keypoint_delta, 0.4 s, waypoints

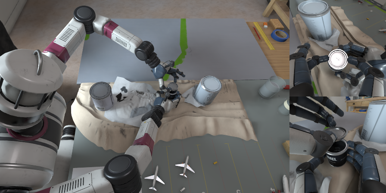R 172 804 526, 49 29 82, 86 0 -51, 52, tips 0 -38 145, 23 32 147, 0 31 147, -23 30 147. L 176 744 537, 67 63 -40, -52 0 -86, 44, tips 0 33 131, 23 -78 145, 0 -29 131, -23 -78 145. Camera 841, 3 85 53, 100 -4 0

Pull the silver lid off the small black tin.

R500501500512499493489498507t500526493i500485497m500486497r500487497 L488498502507501512493501488t500486494i500500500m500523489r500500500
